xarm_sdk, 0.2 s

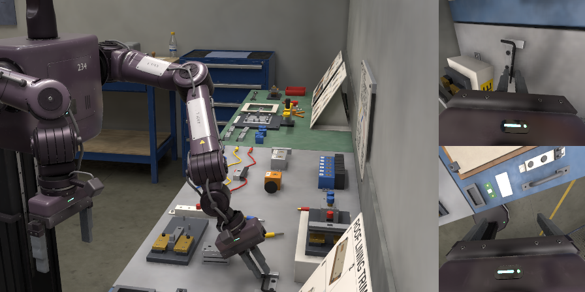R 384 -343 211, 0 0 -100, 0 -100 0, 110. L 636 24 28, 51 14 -85, -82 -22 -53, 13. Base. Camera 1018 -998 694, -41 86 -31, 90 43 -1
right.set_servo_cartesian([384.4, -342.8, 210.5, -179.9, 0.1, 0.0])
right.set_gripper_position(850)
left.set_servo_cartesian([636.4, 23.8, 28.2, -148.3, 0.1, -75.2])
left.set_gripper_position(100)
base.move(0.0, 0.0, 0.0)

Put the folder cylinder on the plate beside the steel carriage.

right.set_servo_cartesian([384.0, -342.7, 210.7, -180.0, 0.1, 0.0])
left.set_servo_cartesian([628.7, 22.8, 48.3, -148.3, 0.2, -74.7])
left.set_gripper_position(409)
base.move(-0.1, 0.1, 0.0)
